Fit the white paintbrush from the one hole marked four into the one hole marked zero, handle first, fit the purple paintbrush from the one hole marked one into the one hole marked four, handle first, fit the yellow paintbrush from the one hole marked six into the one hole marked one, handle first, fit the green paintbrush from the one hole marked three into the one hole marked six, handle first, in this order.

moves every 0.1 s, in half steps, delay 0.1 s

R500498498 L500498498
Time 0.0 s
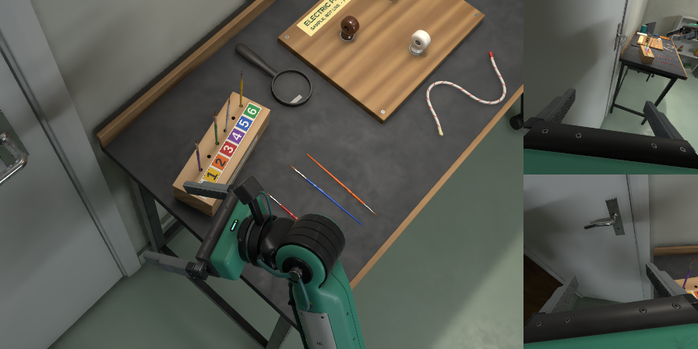C566 R480709325414542530539513591110e552754250 L350708244542535584589502454110e355771169

R505500503
R512504515500500498489
R525510533501502496500
R538516550500504492479
R549520564499504490500
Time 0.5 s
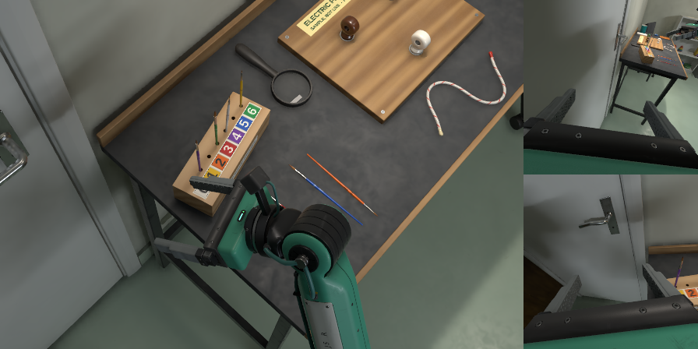C566 R483711330415544531539512591088e553753252 L350707244542535584589502454110e355770169

R558520574500504485478
R563520577500506484500
R564520579500508484478
R564522579500508484500 L501500496
R564522581501506481480
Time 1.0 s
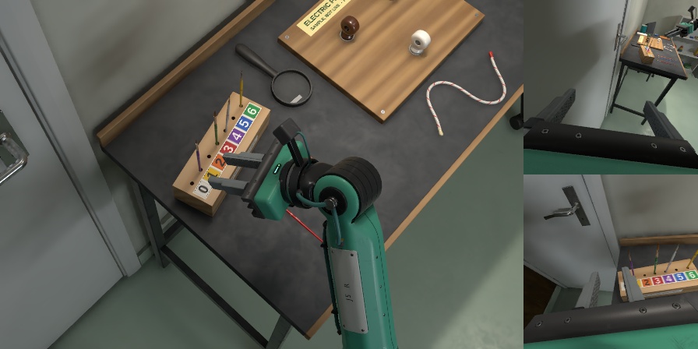C566 R499717351423554534545507589035e557746260 L350707244542535584589502454110e355770169

R562524579500506484500
R557526578500506485500
R545528571501506487500
R530530560501506489500
R515528542500504494500
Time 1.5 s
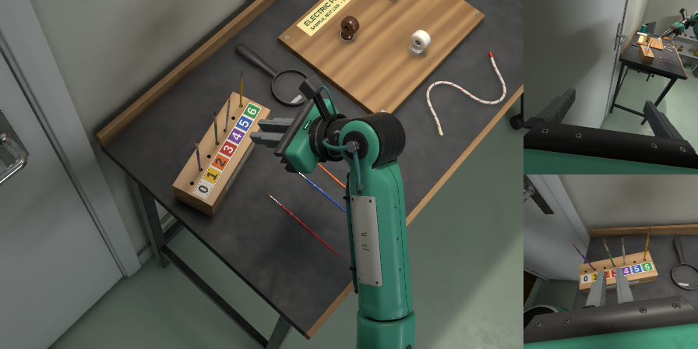C566 R513725371433564537549501587016e560738270 L350708244542535584589502454110e355771168

R502522522
R496512509
hold
hold
hold
hold
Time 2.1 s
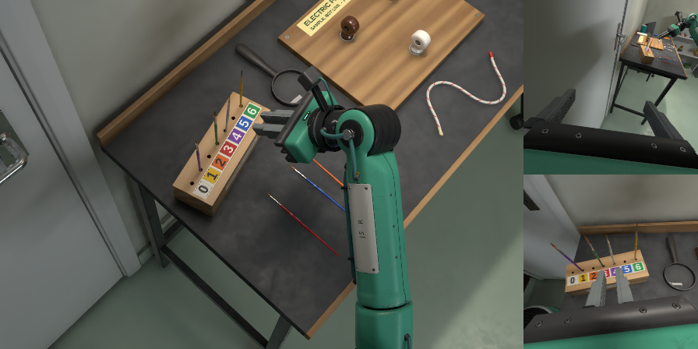C566 R514729376434565538550500587016e560736273 L350708244542535584589502454110e355771168

hold
R499496494
hold
R501496496
R501496498
hold
R498498499
R490508502
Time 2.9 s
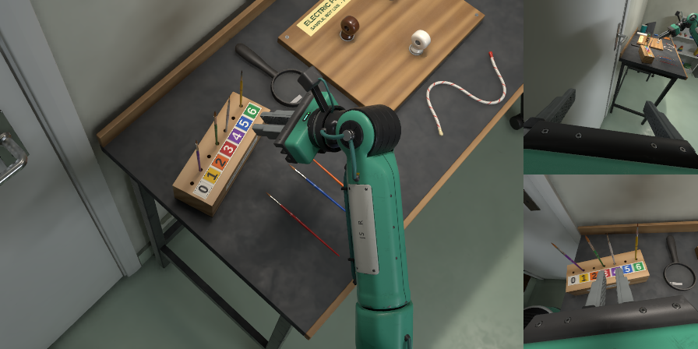C566 R513729376434565538550500586016e560736273 L350708244542535584589502454110e355771168

R482520511
R472536520501502498500
R465546524
R459542525
R459532525
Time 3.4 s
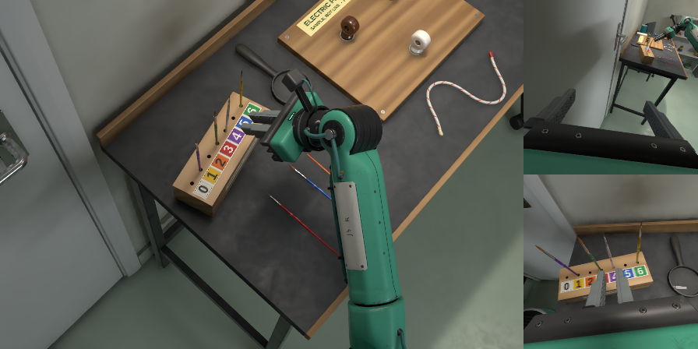C566 R508736380435566539551499586016e559738274 L350708244542535584589502454110e355771168

R461518524
R464508520
R470500514
R480496509
R490496502
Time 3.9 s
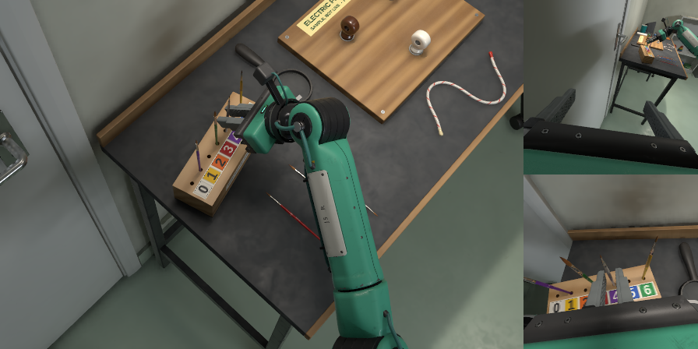C566 R498742386435566539551499586016e556737280 L350708244542535584589502454110e355771168

hold
hold
R501498498500500500484
hold
hold
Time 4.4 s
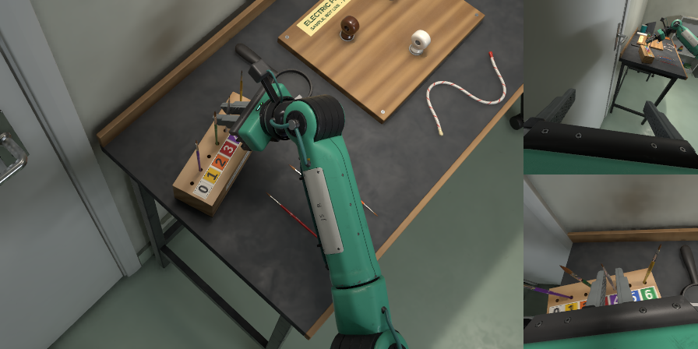C566 R497741387435566539551499586008e556737280 L350708244542535584589502454110e355771168

hold
hold
hold
R498480499500500498500
R496460499497500495500
R496440499
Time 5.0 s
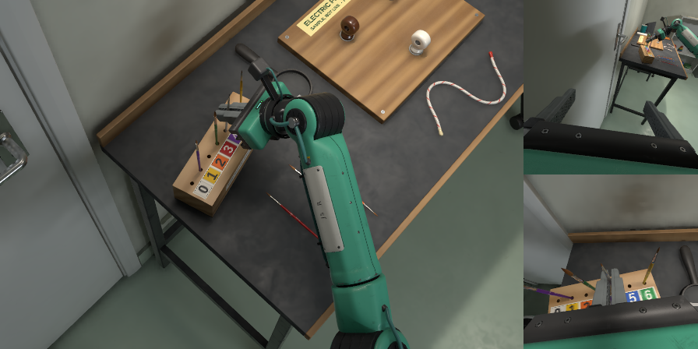C566 R497739387436566538551499586004e556736281 L350708244542535584589502454110e355771168

R499430494
R508428490
R517432479
R527440454
R531452426
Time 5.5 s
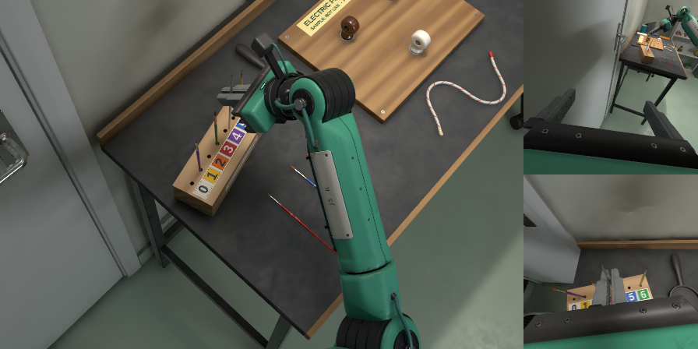C566 R499723384437568538551499586004e558730285 L350708244542535584589502454110e355771168

R515470405
R489486400
R457504412
R435518430
R426528459
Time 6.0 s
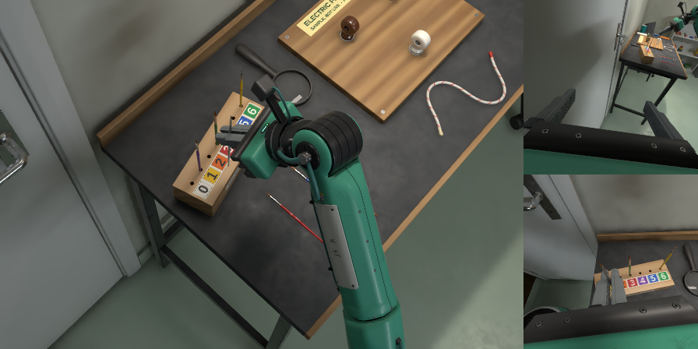C566 R496718362437568538551499586004e559737274 L350708244542535584589502454110e355771168

R430532485500500500500
R449528501
R470520504
R488510501
hold
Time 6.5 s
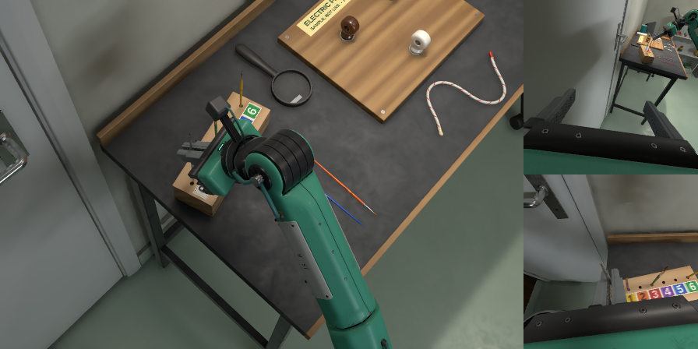C566 R483726360437568538551499586004e558739273 L350708244542535583589502454110e355771168

hold
hold
R500506498
R498516500
R498520499
R500518498
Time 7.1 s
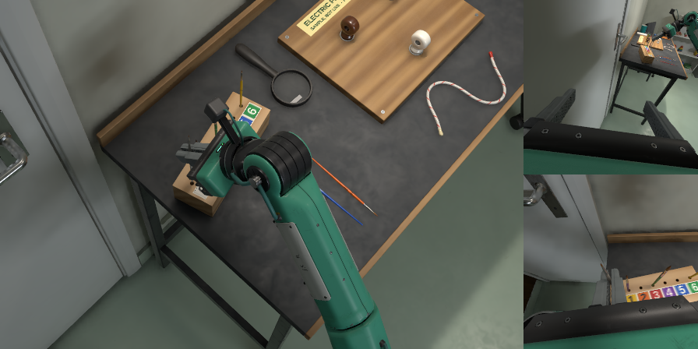C566 R482728360437568538551499586004e558740272 L350708244542535584589502454110e355771168

R501524496
R501536496
R499544496501500498500
R499544496
R499534496502500500500
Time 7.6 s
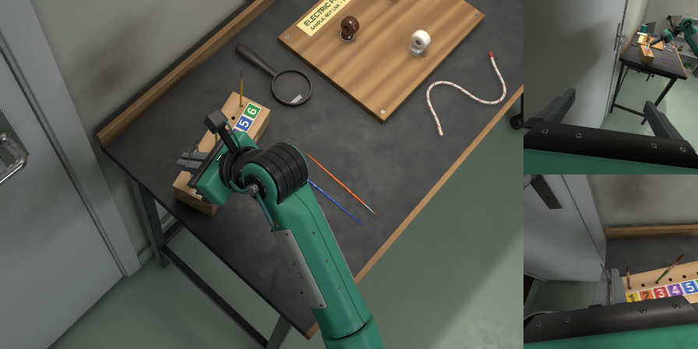C566 R482736360437568538551499586004e557743268 L350708244542535584589502454110e355771168

R501520496
R501508498
hold
hold
R500498498500500500512
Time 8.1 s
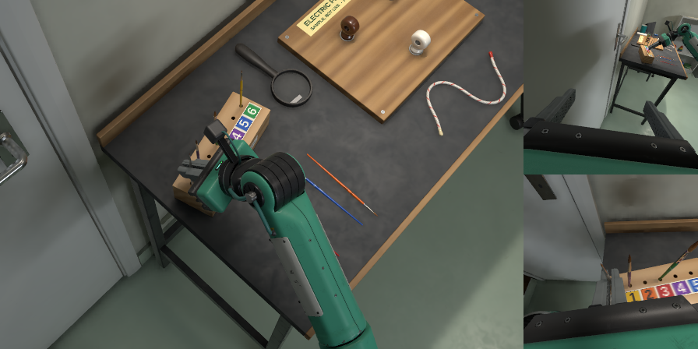C566 R482741360437568539551498586004e556745265 L350708244542535584589502454110e355771168

hold
hold
hold
R506496492
R517496485
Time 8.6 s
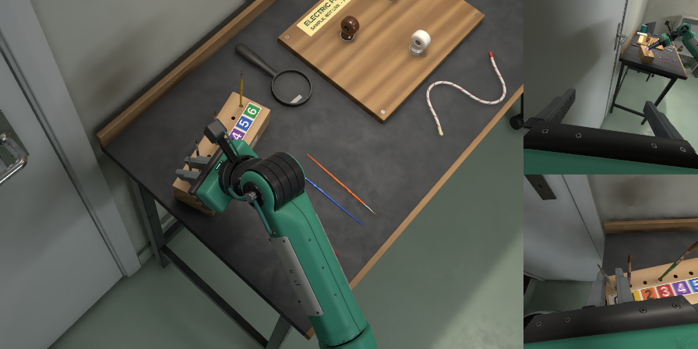C566 R482742360437568539551498586016e556745265 L350708244542535584589502454110e355771168

R536494478
R555490472
R563486480
R559478497498500500500
R545476513 L500498498
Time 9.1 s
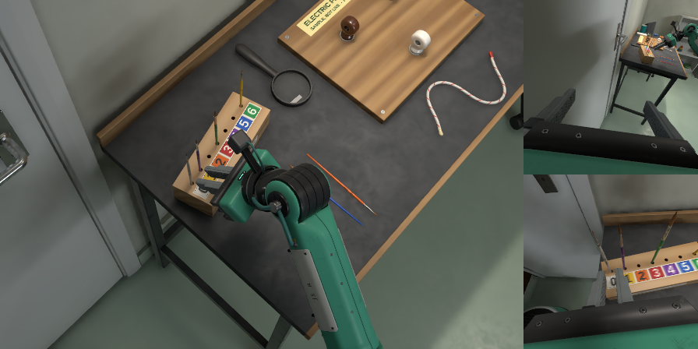C566 R492740355437568539551498586016e558746257 L350708244542535584589502454110e355771168

R527480518
R512486514
hold
hold
hold
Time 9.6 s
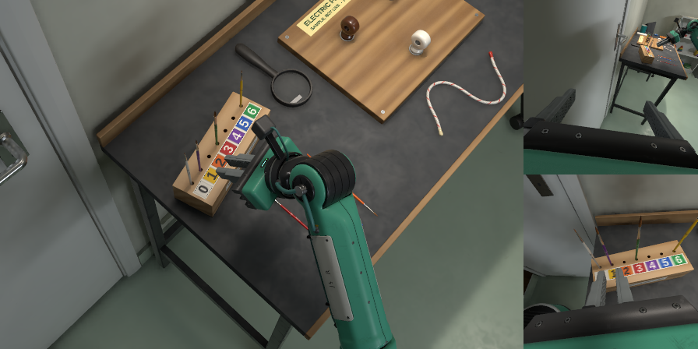C566 R499736359437568538551499586016e559744260 L350707244542535584589502454110e355770169

R490506502
R478516510
R463520516500498500500
R457518519
R458510521
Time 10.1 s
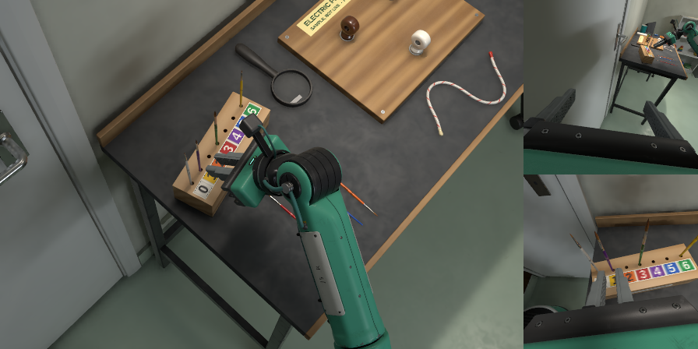C566 R493740362437568537550499586016e558744262 L350707244542535584589502454110e355770168

R464504522
R473500517
R483498513
hold
hold
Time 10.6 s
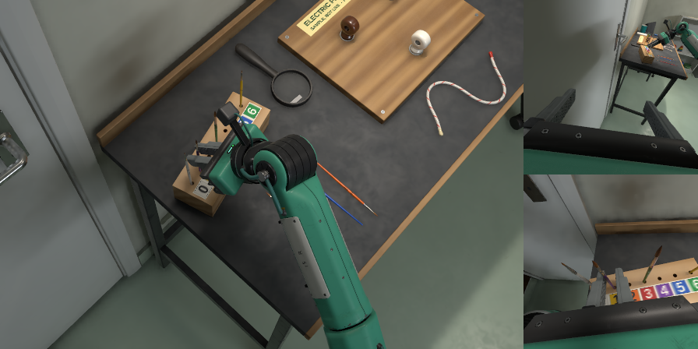C566 R486741367437568537550499586016e557743269 L350707244542535584589502454110e355770168

hold
R500496498500500500484
hold
hold
hold
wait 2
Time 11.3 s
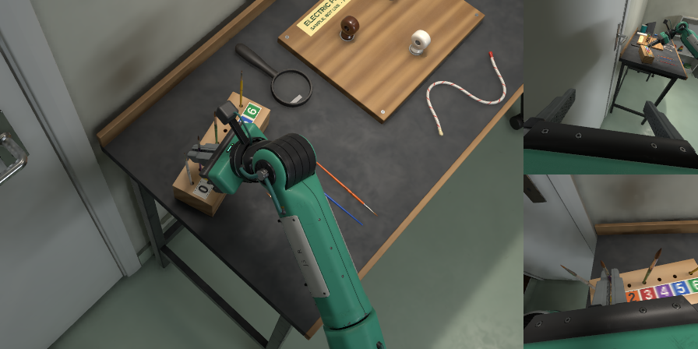C566 R486741367437568537550499586004e557743269 L350707244542535584589502454110e355770168

R501480496
R501458496500500502500
R501440496
R501432496
R507436496
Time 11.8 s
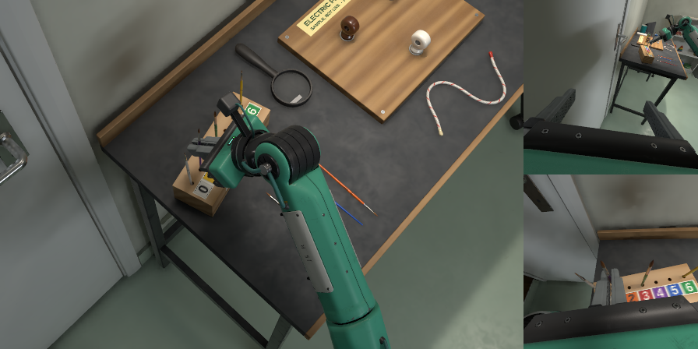C566 R486733367436568537550500586004e557741272 L350707244542535584589502454110e355770168

R520446497
R549460504
R572470515
R570484540
R550496566
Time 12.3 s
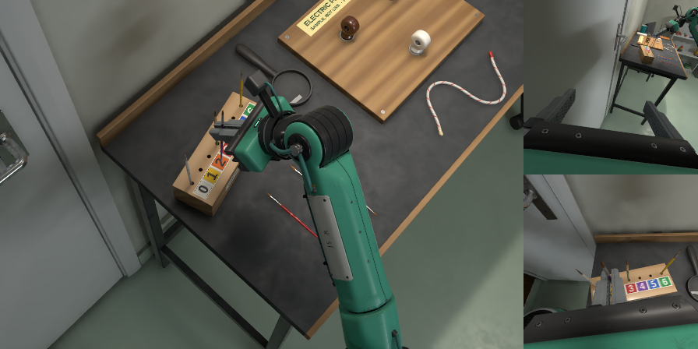C566 R497722369436567537550500586004e559737275 L350707244542535584589502454110e355770168

R514508577
R485516570
R473516548
R475512525
R485506508
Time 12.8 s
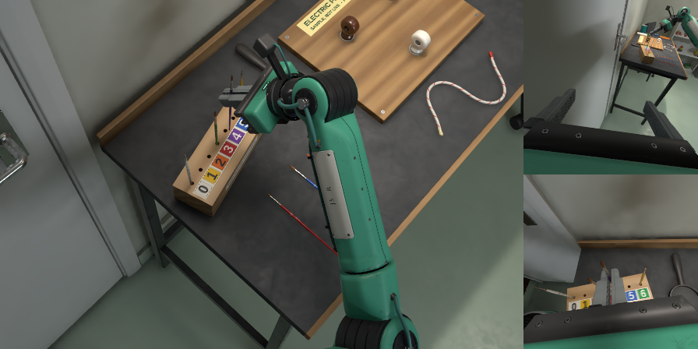C566 R498725386437568537550500586004e558730285 L350708244542535583589502454110e355770168

hold
hold
hold
R500506498
R500516498
R500518498
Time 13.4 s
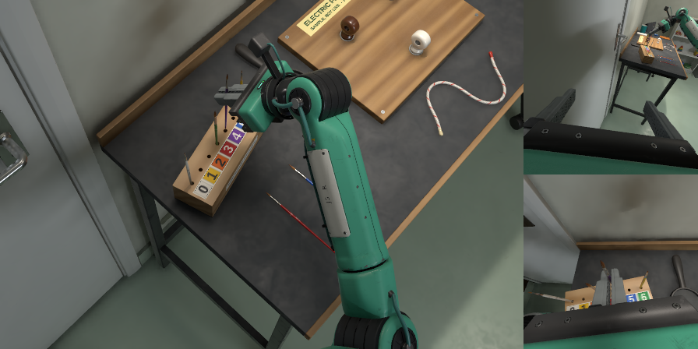C566 R497726386437568537550500586004e557730286 L350707244542535584589502454110e355770168

R500518498
R501526498
R501536498
R502542500500500502500
R500544500499500502500
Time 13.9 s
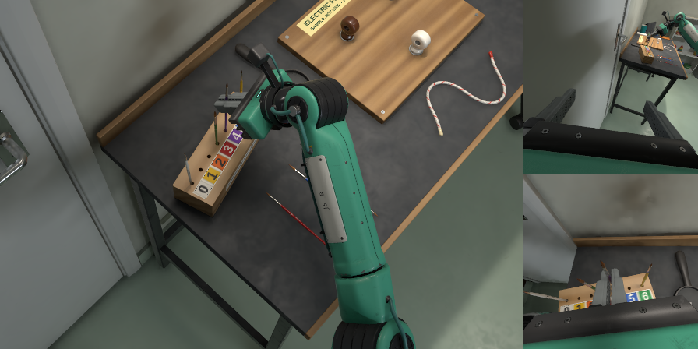C566 R497734387437568537550500586004e557733284 L350707244542535584589502454110e355770168

R500534498
R501522498
R501508498
hold
hold
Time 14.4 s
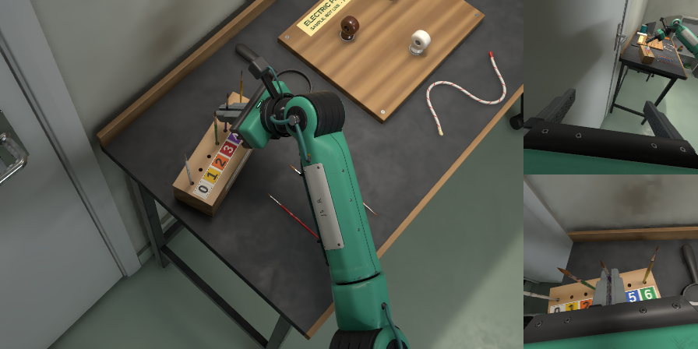C566 R497741387436567537550501586004e556736282 L350707244542535584589502454110e355770168

hold
R500498498
hold
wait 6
R500496498500500500512
hold
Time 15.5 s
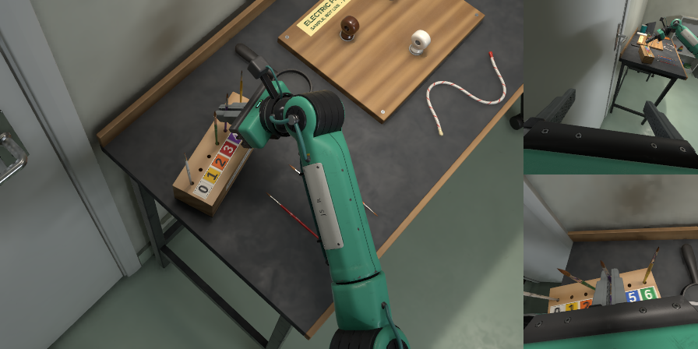C566 R497741387436567537550501586004e556736282 L350707244542535584589502454110e355770168

hold
hold
R505498495
R517498487
R534498479
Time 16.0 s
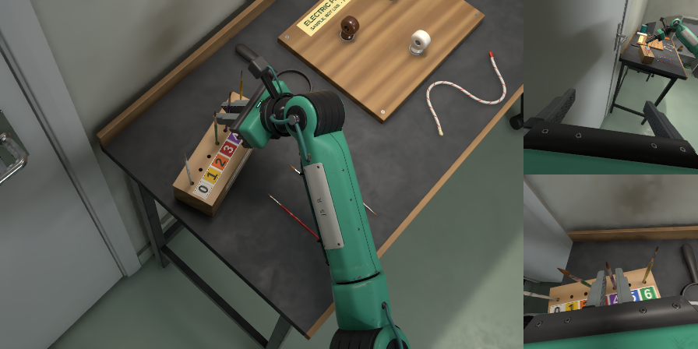C566 R498741387436567537550501586016e556736282 L350707244542535584589502454110e355770168

R557492479502500501500
R572486490
R570480515503500503500
R555476537505500503500
R535480541
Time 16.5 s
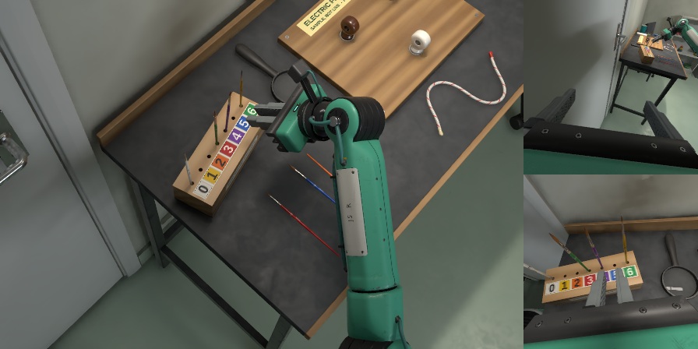C566 R513739386435565538550500586016e558736278 L350707244542535584589502454110e355770168

R520486530502500501500
hold
R502494501
hold
hold
R488508503
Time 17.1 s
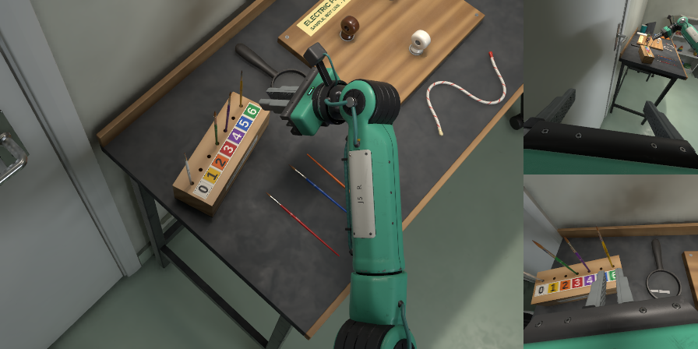C566 R517737392434564539550499586016e557733283 L350707244542535584589502454110e355770168

R476516510
R463518518
R458516521
R458512521
R464506520
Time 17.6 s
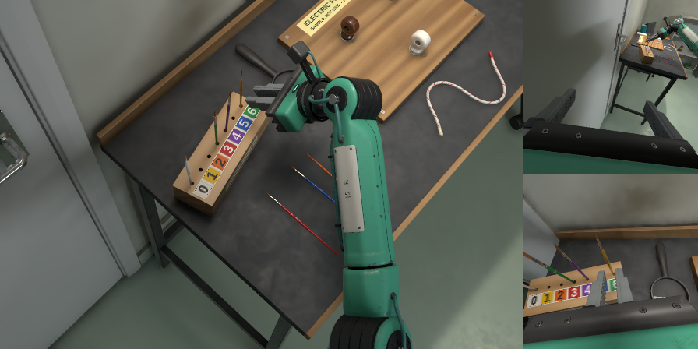C566 R510741396434564539550499586016e555733286 L350707244542535584589502454110e355770168

R473498517
R483496513
hold
hold
hold
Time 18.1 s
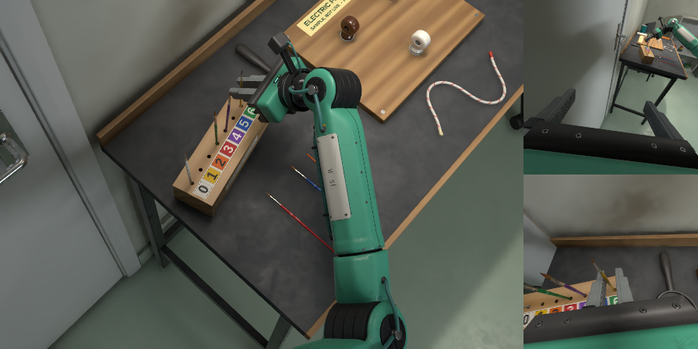C566 R504742400434564539550499586016e554732290 L350707244542535584589502454110e355770168

R499498496500500500484
R500498498
hold
hold
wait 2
R501478496
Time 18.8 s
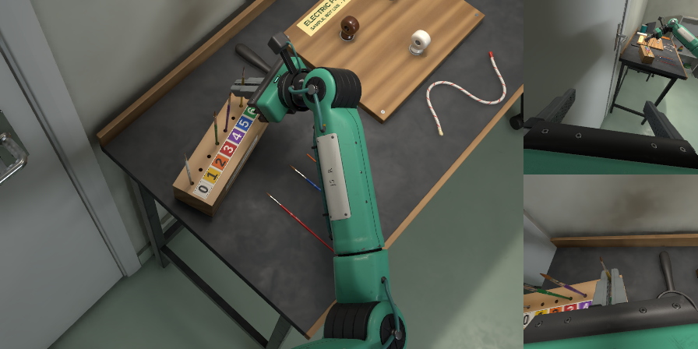C566 R504742400434564539550500586004e554732290 L350707244542535584589502454110e355770168

R501458496
R501438496500500502500
R501432496
R503436489
R507446478
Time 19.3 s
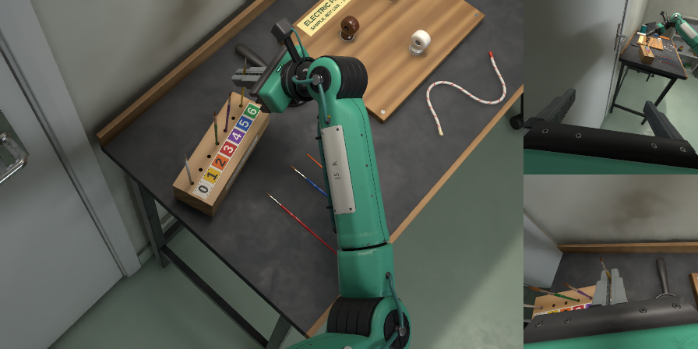C566 R504731400434564539551500586004e555728292 L350707244542535584589502454110e355770168

R514460449
R515472420
R501480401
R482488397500500498500
R459498403
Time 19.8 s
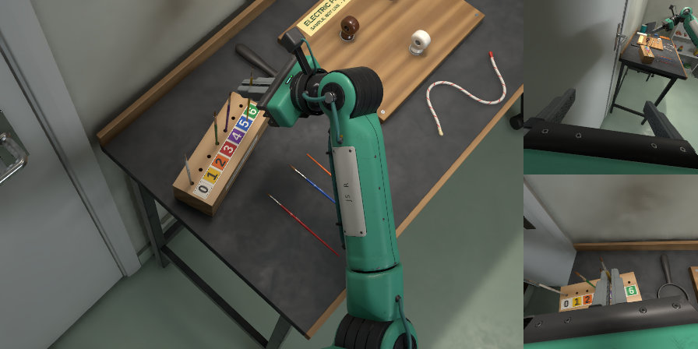C566 R506722386434563540551500586004e557732283 L350707244542535584589502454110e355770168

R439504416
R428512438
R427516459
R443516479
R463512493
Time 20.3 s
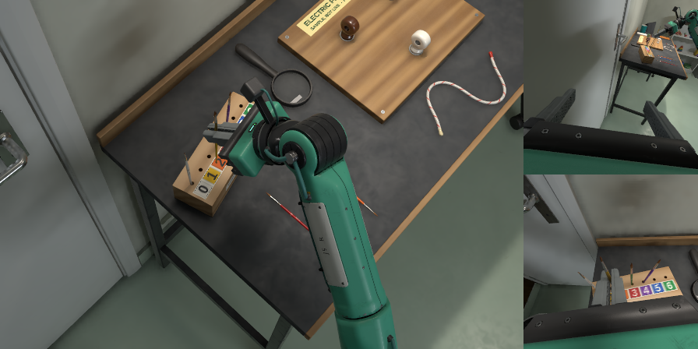C566 R491724367434564539551499586004e558739273 L350707244542535584589502454110e355770168

R483506498
hold
hold
R500506498
R500516498
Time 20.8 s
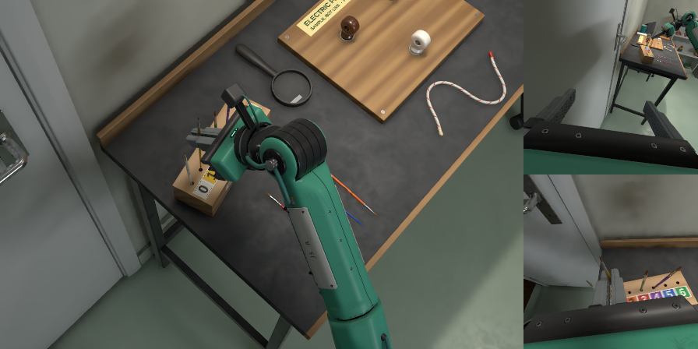C566 R486726367434564539551500586004e557740274 L350707244542535584589502454110e355770168

R500520498
R500518498
R500526498
R501536496
R501544496
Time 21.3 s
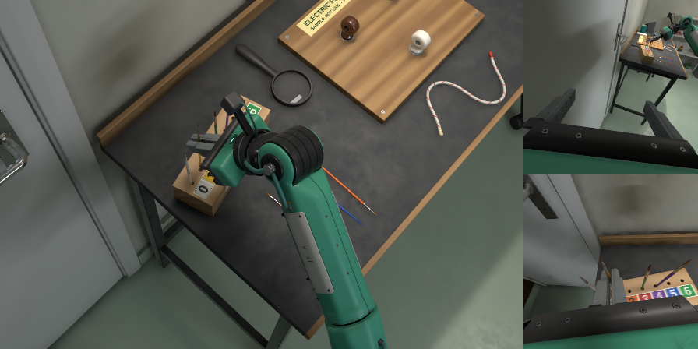C566 R486732367434564539551500586004e556742272 L350707244542535584589502454110e355770168

R500544498
R500532498
R501520498
R501508498
hold
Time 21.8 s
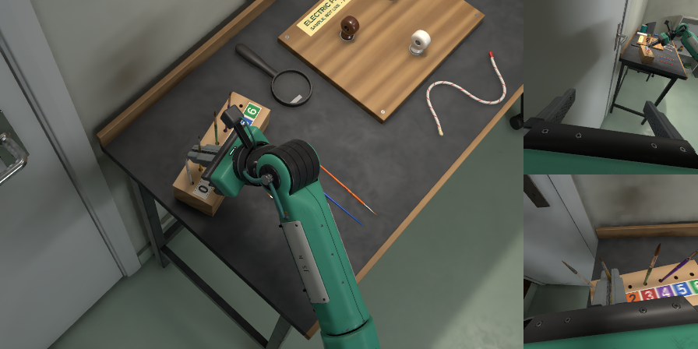C566 R486742367434564539550500586004e555746267 L350707244542535584589502454110e355770168

hold
R499498496500500500512
hold
hold
hold
R503496497
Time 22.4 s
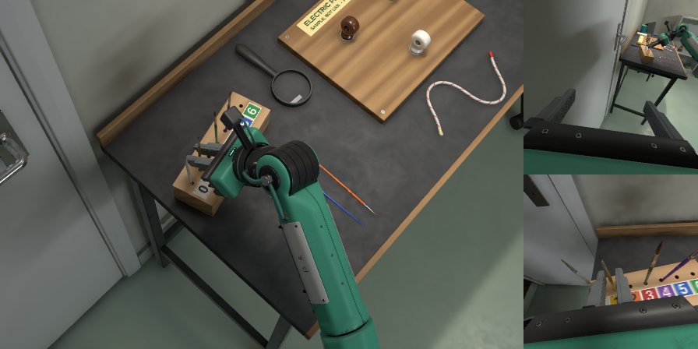C566 R486742367434564539551500586016e555746267 L350707244542535584589502454110e355770168

R516496490
R532496481
R555490480
R571486488500500498500
R571480513499500496500
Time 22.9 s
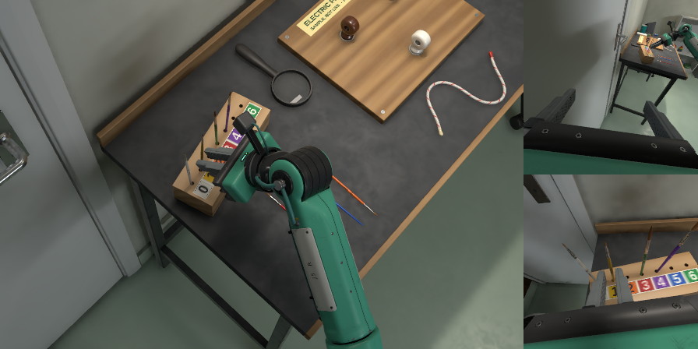C566 R492741364434564539551500586016e556746263 L350707244542535584589502454110e355770168

R559476537499500496500
R540480543499500496500
R523486531
R508490515
R503494503500500500500
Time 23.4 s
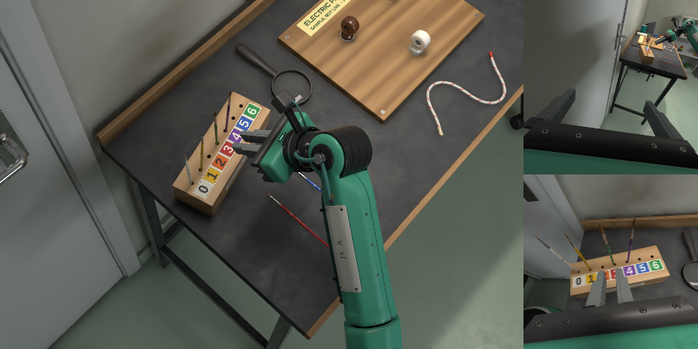C566 R506737372436566538551499586016e559741268 L350708244542535584589502454110e355770168

hold
hold
R488506503
R475514508
R465520515
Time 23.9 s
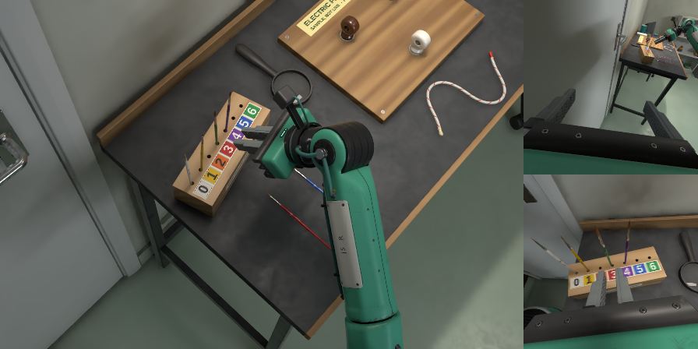C566 R505737373436566538551499586016e559740269 L350707244542535584589502454110e355770168

R459518519
R460512521
R464504522
R473498517
R482498511
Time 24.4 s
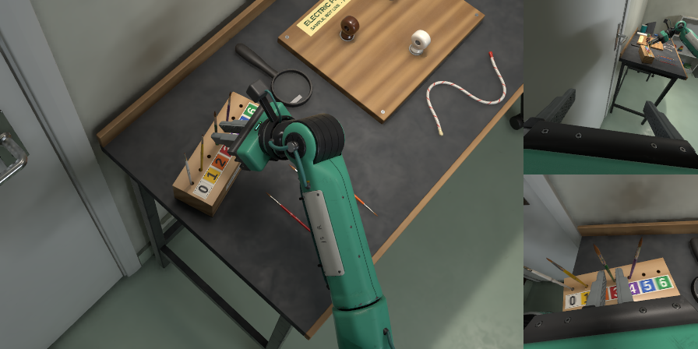C566 R496742378436566538550499586016e557740274 L350707244542535584589502454110e355770168

hold
hold
hold
R500496498500500500484
hold
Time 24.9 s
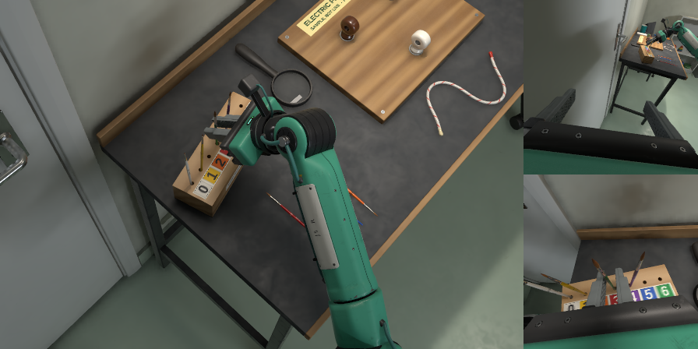C566 R493742380436566538551499586016e556739276 L350707244542535584589502454110e355770168

hold
hold
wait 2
R501480496
R501458496502500501500
R501438496
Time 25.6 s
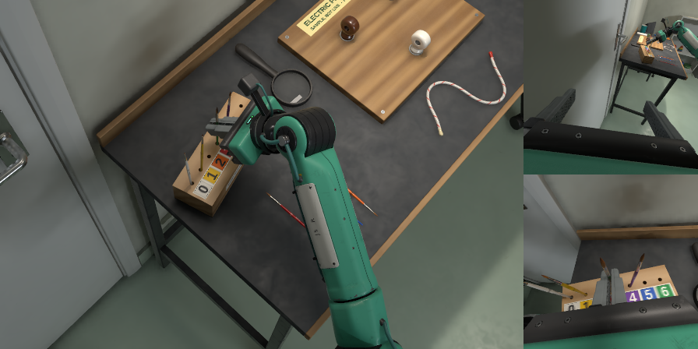C566 R493740380436566538551500586003e556739277 L350707244542535584589502454110e355770168

R503430497
R512424497
R526428497
R555438506
R576454522
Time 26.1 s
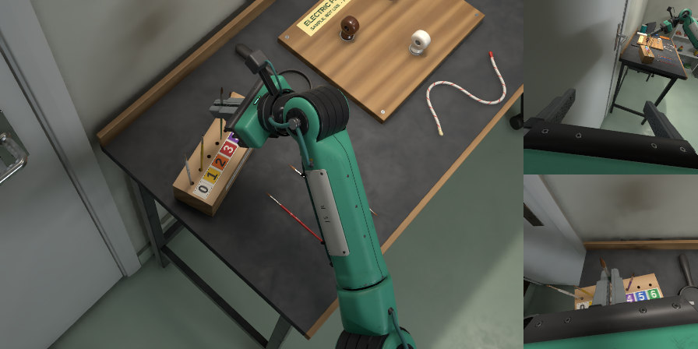C566 R496723380435566539551499586003e558733282 L350707244542535584589502454110e355770168

R566480549
R539504571
R503522576500500500500
R480532565
R474532542
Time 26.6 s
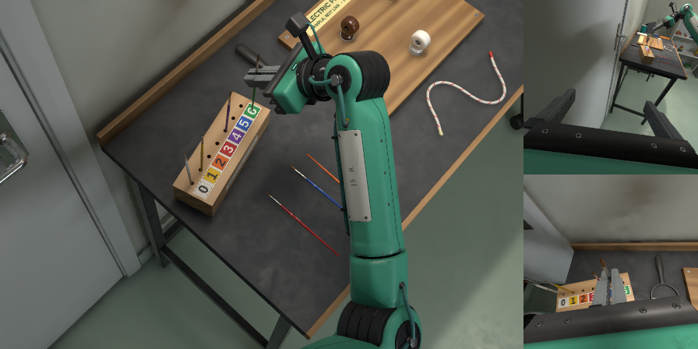C566 R508720393435566538550500587003e557726290 L350707244542535584589502454110e355770168

R479524522
R489514507
R496504499
hold
hold
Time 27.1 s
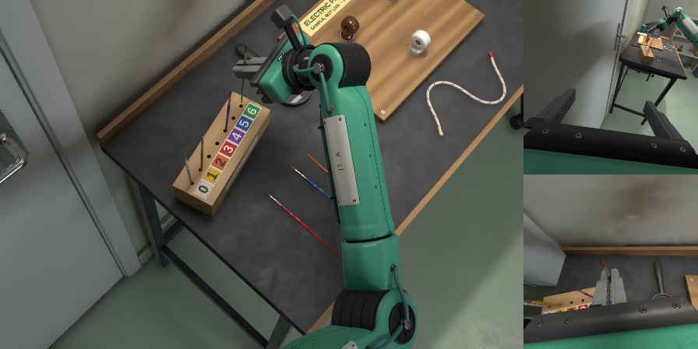C566 R504726400435566538550499586003e556724293 L350707244542535584589502454110e355770168

R499506496
R499516496
R500518498
R500518498
R499526496
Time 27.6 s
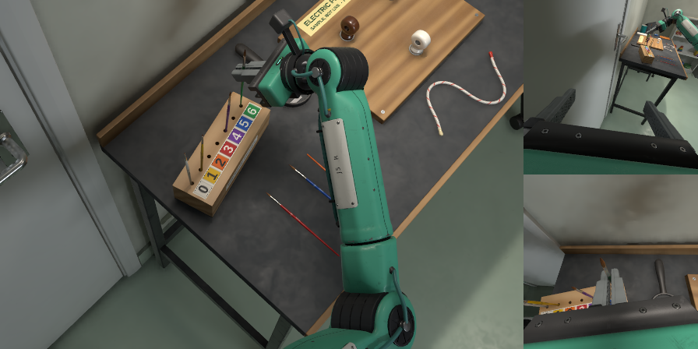C566 R504729400435566538550499586003e556726293 L350707244542535584589502454110e355770168

R501536496
R501542498
R500542498
R500534498
R501522498
